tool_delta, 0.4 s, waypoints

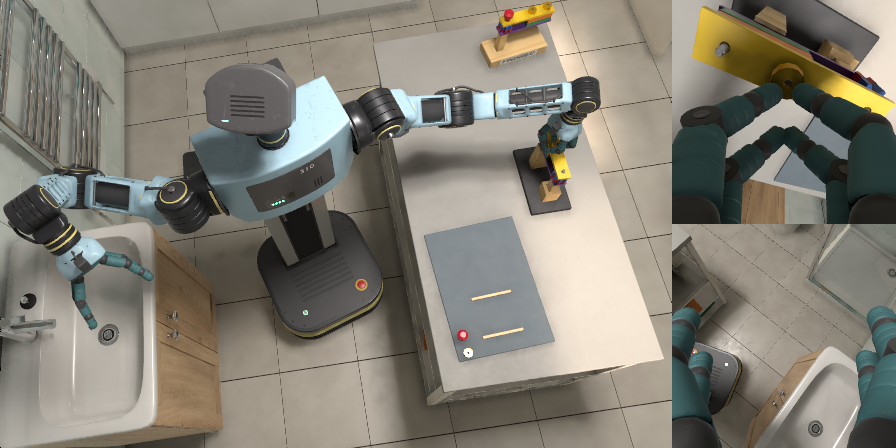R -496 1023 258, 44 73 -52, -69 -10 -72, 112, tips 19 -66 131, 19 66 131, -19 66 131, -19 -66 131. L 492 1398 756, -7 100 -4, 54 1 -84, 6, tips 19 13 131, 19 -9 131, -19 -5 131, -19 6 131. Base. Camera 2379, -7 93 36, 100 7 0

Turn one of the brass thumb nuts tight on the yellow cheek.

R500499500 L510484501510500617494t500488495i500520490m500519488r500481489 B500500500
